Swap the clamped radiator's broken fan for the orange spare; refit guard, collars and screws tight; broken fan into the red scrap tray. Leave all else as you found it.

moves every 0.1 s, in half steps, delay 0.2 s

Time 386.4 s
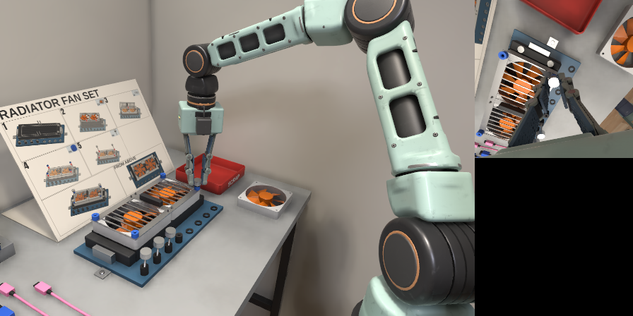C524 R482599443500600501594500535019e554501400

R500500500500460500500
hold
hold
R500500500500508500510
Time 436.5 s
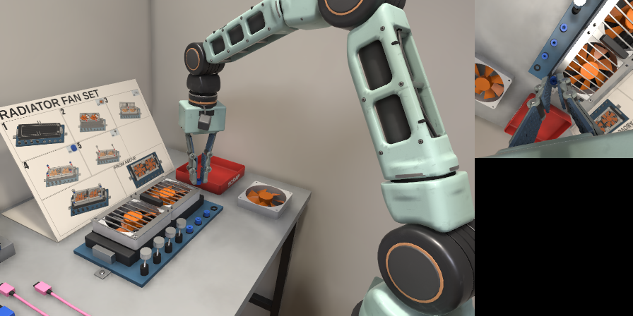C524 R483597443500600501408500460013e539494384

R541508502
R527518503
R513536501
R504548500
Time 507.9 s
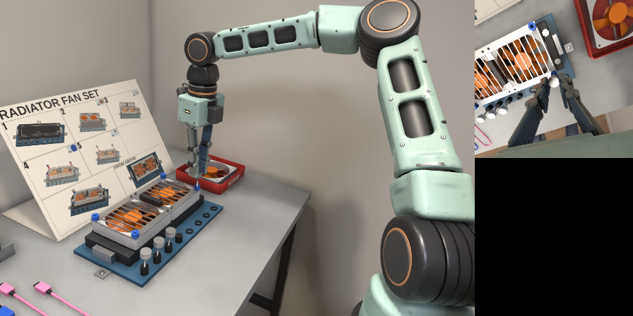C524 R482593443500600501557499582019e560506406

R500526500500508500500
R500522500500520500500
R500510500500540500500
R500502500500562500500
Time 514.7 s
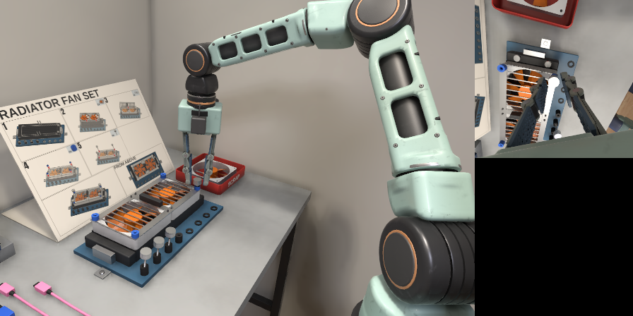C524 R482598443500600501599500510029e555503402

R500500500500394500500
R500500500500436500500
R500500500500478500500
hold
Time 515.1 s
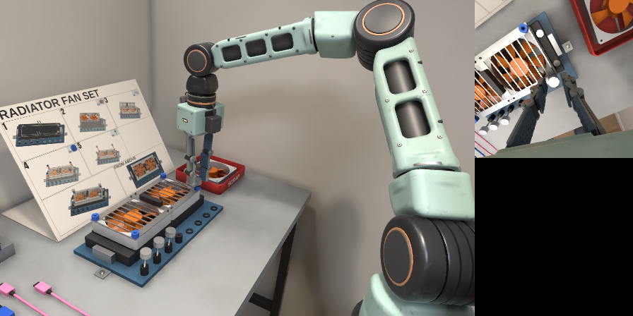C524 R482598443500600501559499581029e560508408

hold
R499500498500510500483
R499500498500524500500
R500500500500558500500
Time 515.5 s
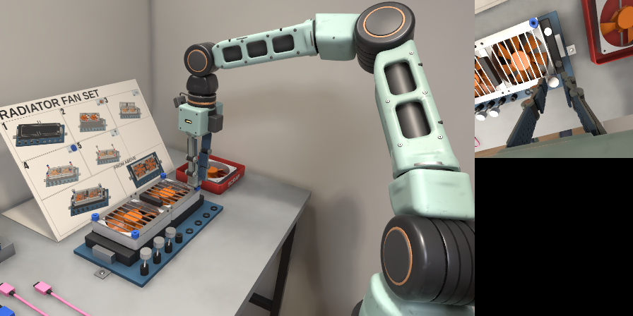C524 R482599443500600501550499587029e560509408

R500500500500594500500
R500500500500612500500
R500500500500614500492e483482477
R500500500500612500500
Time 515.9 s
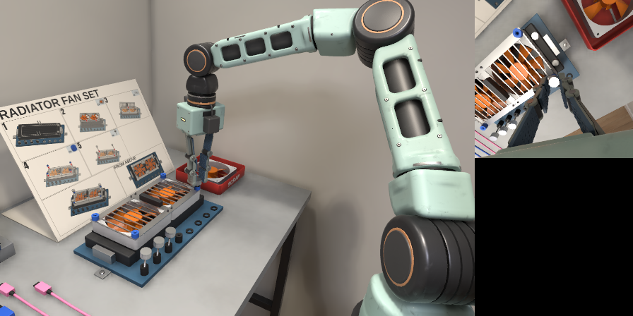C524 R482598443500600501582500558020e558506405

R500500500500612500500
R500500500500614500500
R500500500500614500500
R500500500500614500500
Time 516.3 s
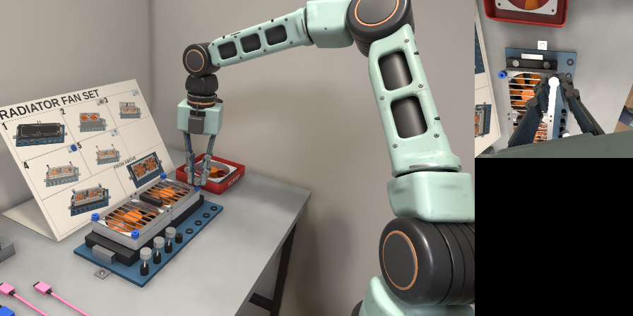C524 R482598443500600501597500476019e554501400

R500500500500614500500
R500500500500612500500e485490482
R500500500500614500500
R500500500500614500500
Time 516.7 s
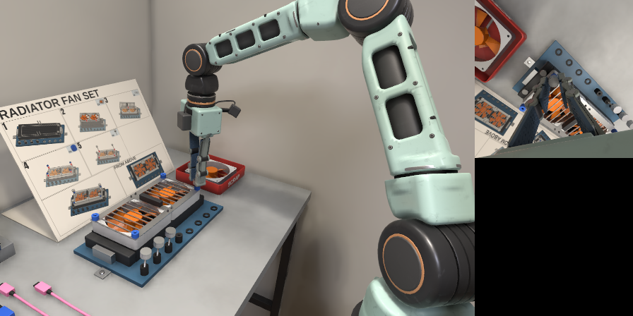C524 R482598443500600501544501410019e548498395

R500500500500614500500
R500500500500614500500
R500500500500612500500
R500500500500612500500
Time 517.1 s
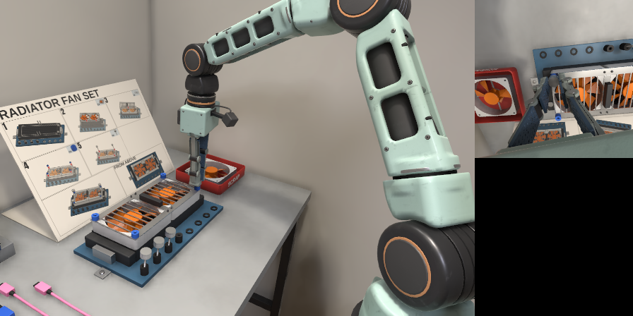C524 R482598443500600501460501408019e544496390

R500500500500614500500
R500500500500612500500e489496487
R500500500501612502500
R500500500501612502500
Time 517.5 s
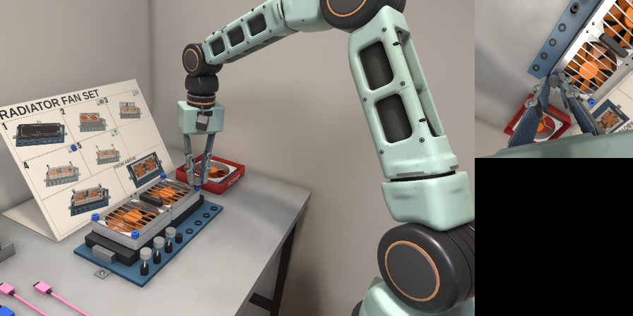C524 R482598443500600501404500471019e540495386

R500500500500614500500
R500500500500614500500
R500500500501614502500
R500500500500614500500
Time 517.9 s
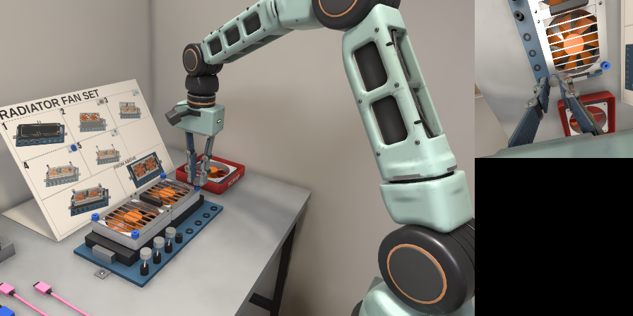C524 R482598443500600501416499554019e536494383

R500500500500612500500
R500500500500614500500
R500500500500612500500e487500488
R500500500500612500500
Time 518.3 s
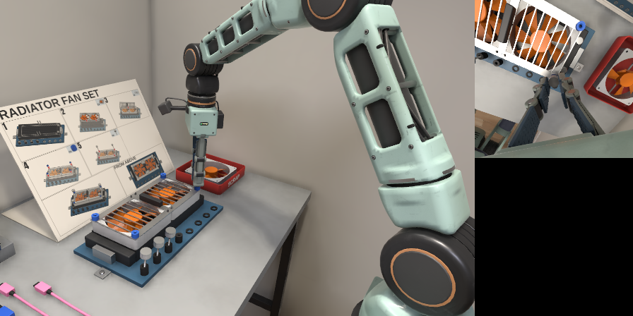C524 R482598443500600501486499599019e532494379

R500500500500606500500
R500500500500566500500
hold
hold
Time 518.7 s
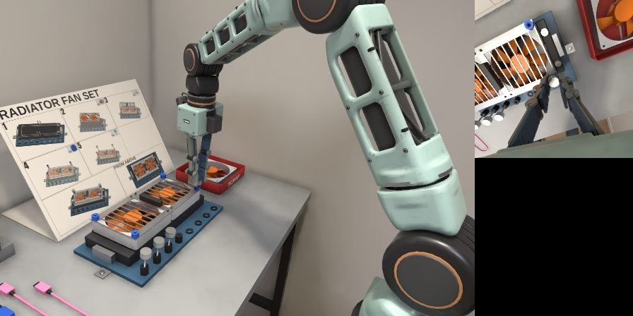C524 R482598443500600501565499576019e528495376

R500500500500500500500
hold
R500500500500498500510
R500500500500492500500
R500500500500478500500
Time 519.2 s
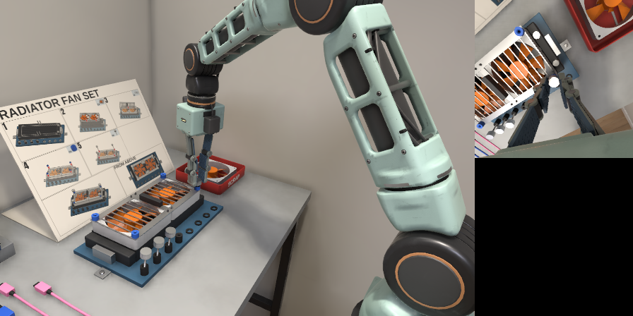C524 R482598443500600501572500570019e528495376

R500500500500442500500
R500500500500406500500
R500500500500390500500
R500500500500386500500
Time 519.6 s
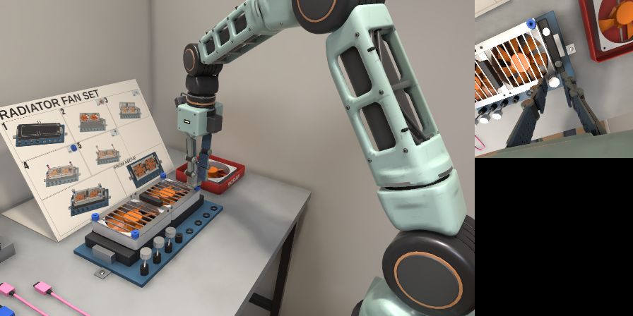C524 R482598443500600501546499589029e529495377

R500500500500386500500
R500500500500386500500e522500519
R500500500500388500500
R500500500500388500500
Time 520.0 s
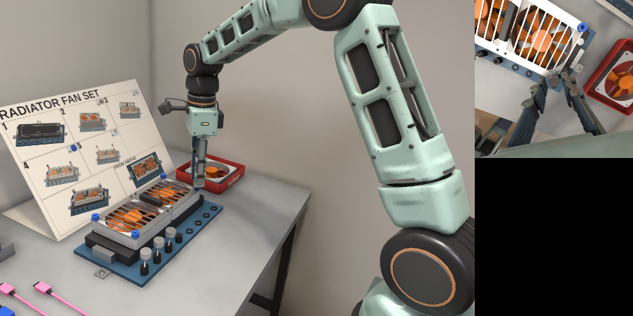C524 R482598443500600501462499593029e532494380

R500502500500386500500
R500502500500388500500
R500500500500388500500
R500500500500386500500
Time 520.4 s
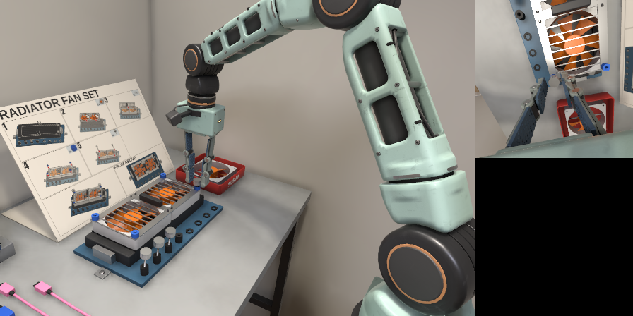C524 R482599443499600501405499531029e537494383

R500500500500386500500e523506521
R500500500500388500500
R501498502502388499500
R500500500502386499500
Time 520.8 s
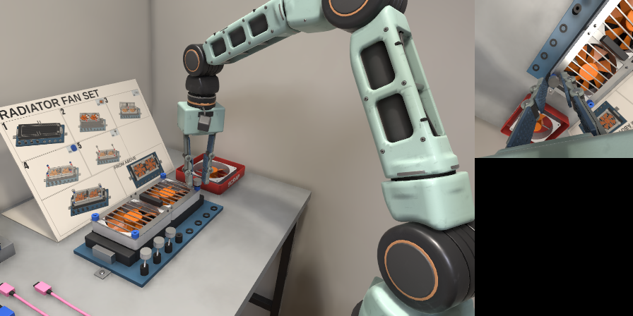C524 R482599443499600501414500448029e541495387

R500502500500386500500
R500502500499386498500
R500500500500386500500e522510524
R500498500500386500500
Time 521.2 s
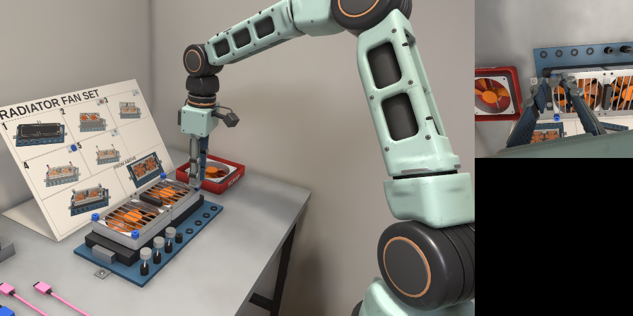C524 R482599443499600501484501401029e545496391

R503500501500388500500
R498500501502388499500
R500502500502388499500e522516526
R500500500500386500500
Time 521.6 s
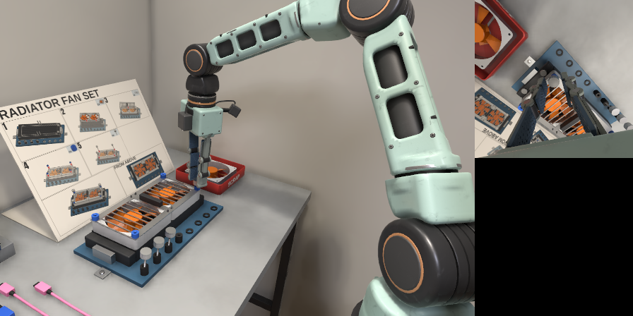C524 R482599443500600501565501424029e550499396

R500500500500386500500
R500500500500388500500
R499500498500388500500
R500500500500388500500
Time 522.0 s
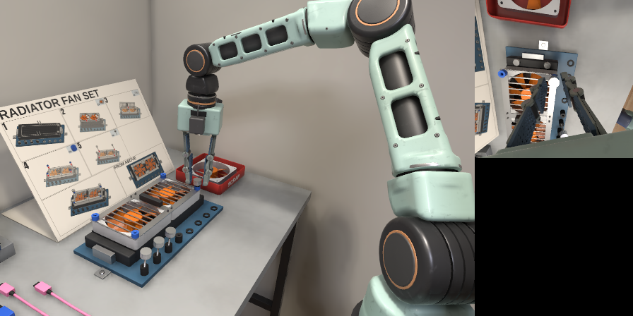C524 R482599443500600501600500501029e555502401

R500500500500388500500
R500502500500394500500e519528529
R500502500500436500500
R500500500500478500500
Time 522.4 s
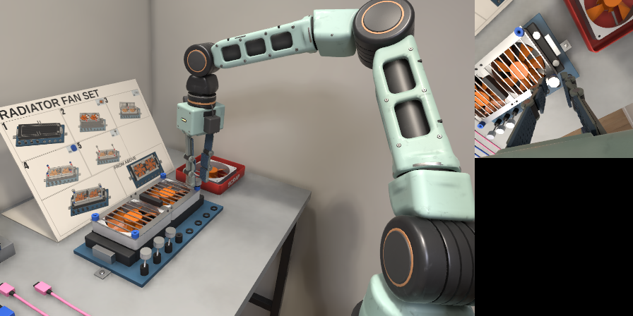C524 R482599443499600501565500576029e559507406

hold
hold
R500500500500510500482
R500500500500524500500
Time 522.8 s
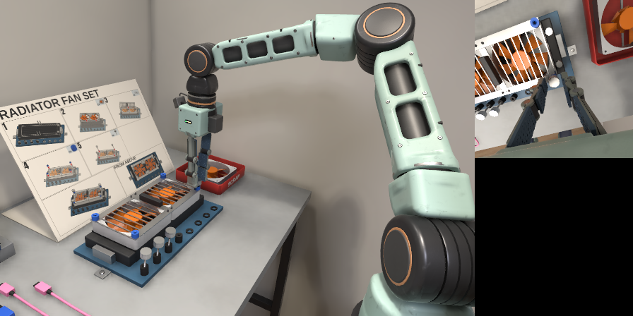C524 R482599443500600501549500587029e561509409

R500500500500558500500
R500500500500594500500
R500500500500610500500
R500500500500612500500
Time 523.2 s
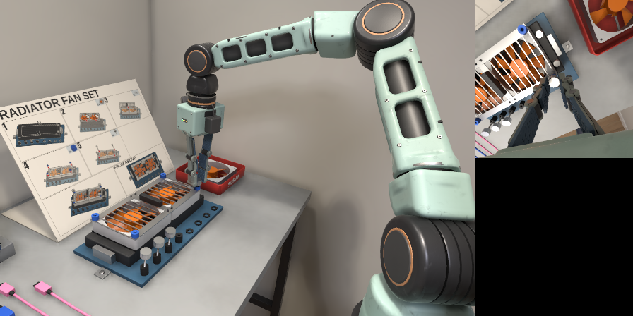C524 R482599443499600501575500566020e559507407

R500500500500614500500e481482479
R500500500500614500500
R500500500500612500500
R500500500498614501500
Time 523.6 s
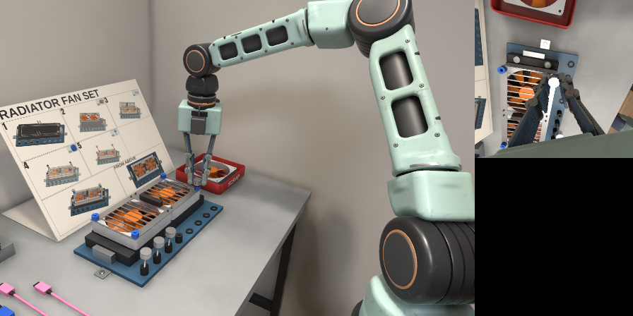C524 R482599443500600501599500487019e555502401

R500500500500614500500
R500500500500612500500
R500500500500612500500
R500500500500614500500
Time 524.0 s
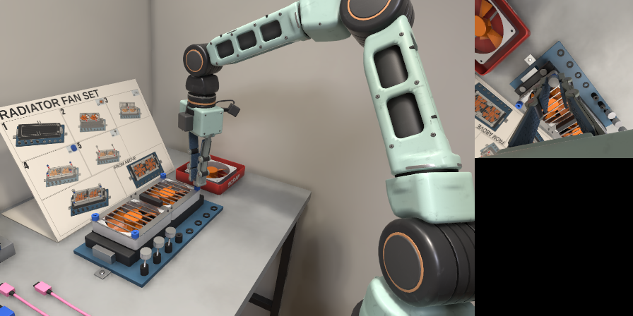C524 R482599443500600501554501416019e550499396

R500500500500614500500e483494483
R500500500500612500500
R500500500500612500500
R500500500500612500500
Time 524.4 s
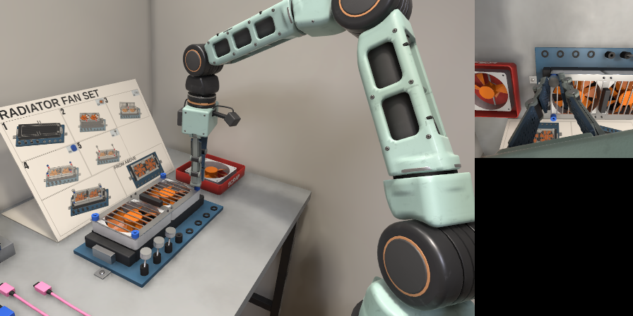C524 R482599443500600501471501404019e546496391

R500500500498614501500
R500500500498614501500
R500500500500614500500
R500500500500614500500e486496486
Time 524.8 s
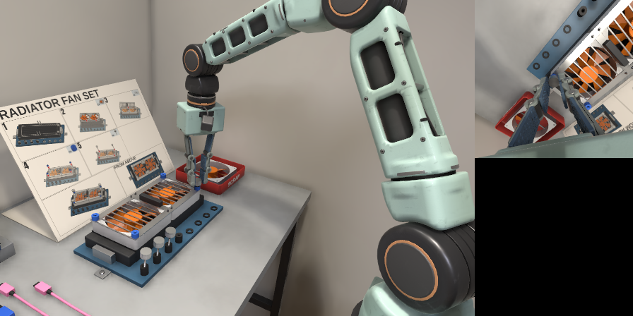C524 R482599443500600501408500460019e541495387

R500500500500614500500
R500500500500614500500
R500500500500614500500
R500500500500612500500
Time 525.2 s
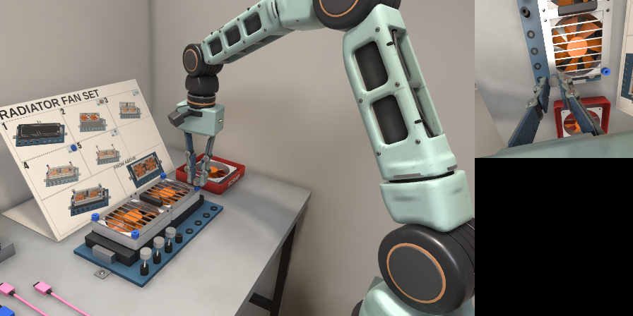C524 R482599443500600501410500544019e537495384

R500500500500614500500
R500500500500614500500
R500500500500614500500e487500488
R500500500500614500500
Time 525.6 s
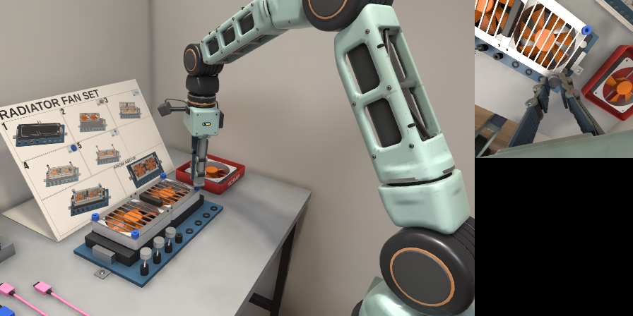C524 R482599443499600500475499597019e533494380

R500500500500614500500
R500500500500604500500
R500500500500566500500
R500500500500524500500
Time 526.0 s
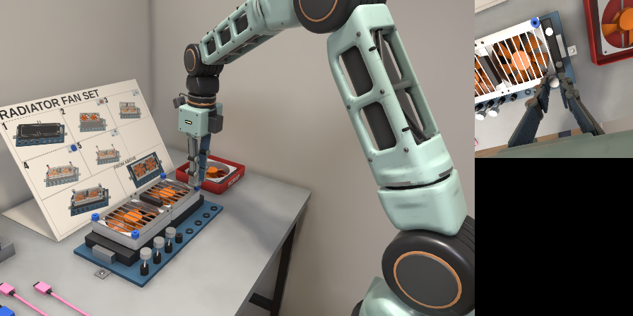C524 R482599443499600501557500582019e529494377

hold
hold
R500500500500492500510
R500500500500476500500
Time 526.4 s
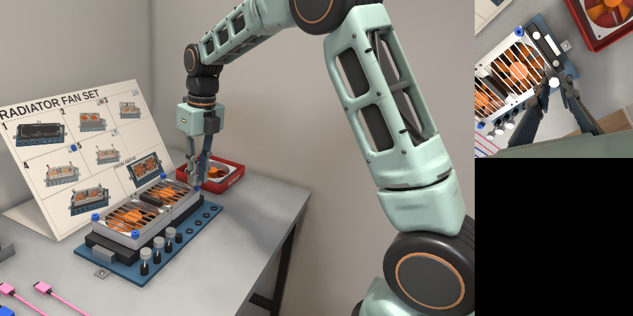C524 R482599443499600501572500569019e528495376

R500500500500440500500
R500500500500406500500
R500500500500390500500
R500500500500386500500
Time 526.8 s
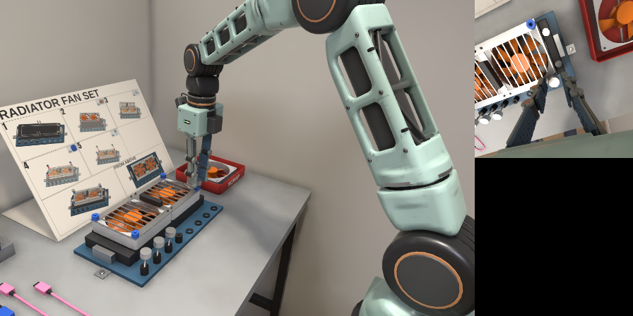C524 R482599443499600501546500589029e529494377

R500500500500386500500e522500519
R500500500502386499500
R500500500502388499500
R500500500500388500500
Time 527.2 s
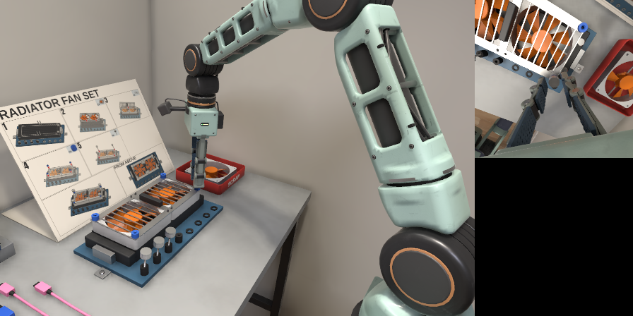C524 R482599443499600501462499593029e533494380

R500500500499386498500
R500500500500386500500
R500500500500386500500
R502500499500388500500e523504521
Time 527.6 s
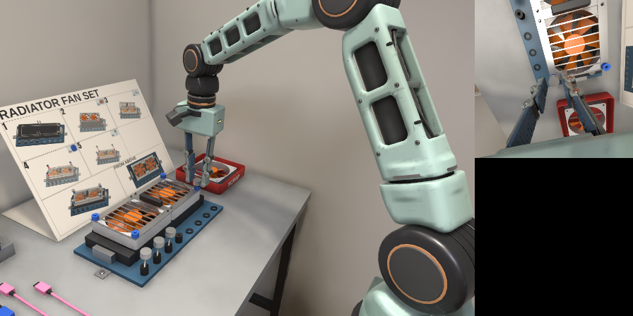C524 R481599443500600501405499532029e536494383

R500500500500388500500
R500500500500388500500
R500500500499386498500
R500502500499386498500
